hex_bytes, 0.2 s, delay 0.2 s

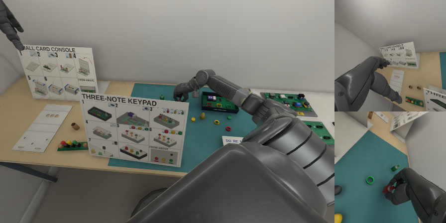R 74 610 539, 0 100 0, -93 0 36, 5, tips 15 32 124, 16 60 125, 7 44 69, -10 40 61, -21 40 55. L -400 177 387, 0 100 0, 57 0 -82, 96, tips 15 12 123, 21 -106 124, 4 -106 125, -13 -107 122, -28 -104 102. Base. Head -35 52. Camera 644, 0 80 61, 100 0 0

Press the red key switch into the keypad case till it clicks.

77662D75F8007FF779FFF8008008008008008008008017EE8018067EF7FC80B7F1800800800800800800000800800800800800800800800800800800800800800800800800800800800
